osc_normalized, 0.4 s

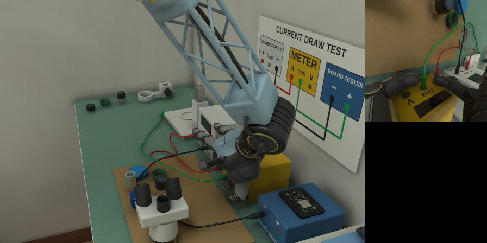R 682 -366 810, 26 54 -80, 33 72 60, 27, tips 0 -26 157, 30 124 158, 0 24 160, -30 125 156. Camera 102 -793 1321, 64 62 -45, 69 -72 -1

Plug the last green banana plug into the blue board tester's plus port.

[-0.049, -0.023, 0.318, 0.000, 0.000, 0.000, 0.61, 0.000, 0.000, 0.000, 0.000, 0.000, 0.000, 0.000, 0.000, 0.000, 0.000, 0.000, 0.000]
